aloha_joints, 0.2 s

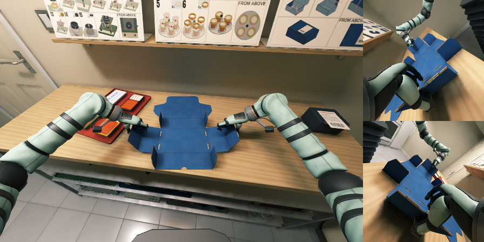R joints 43 45 -19 86 123 -98 -27, 517 -201 57, 2 18 -98, 11 98 18, 29, tips 13 11 91, 13 67 91, 5 36 62. L joints 49 53 -34 88 125 -84 -31, 517 182 59, 2 -15 -99, -10 98 -15, 19, tips 13 -17 90, 14 -61 90, 6 -36 58. Torso joints 245. Base. Head 0 39. Camera 144 -1 512, 70 -1 -72, -1 -100 0
[0.864, 0.917, -0.585, 1.536, 2.190, -1.465, -0.537, 0.24, 0.013, -0.017, 0.090, 0.014, -0.061, 0.090, 0.006, -0.036, 0.058, 0.755, 0.790, -0.325, 1.504, 2.151, -1.702, -0.475, 0.36, 0.013, 0.011, 0.091, 0.013, 0.067, 0.091, 0.005, 0.036, 0.062, 0.245, 0.000, 0.000, 0.000, -0.007, 0.673]

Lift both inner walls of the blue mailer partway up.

[0.907, 0.905, -0.630, 1.548, 2.145, -1.473, -0.470, 0.21, 0.013, -0.018, 0.089, 0.014, -0.061, 0.090, 0.006, -0.036, 0.056, 0.798, 0.779, -0.380, 1.531, 2.096, -1.697, -0.403, 0.35, 0.013, 0.010, 0.090, 0.013, 0.068, 0.091, 0.005, 0.036, 0.062, 0.245, 0.000, 0.000, 0.000, -0.007, 0.674]
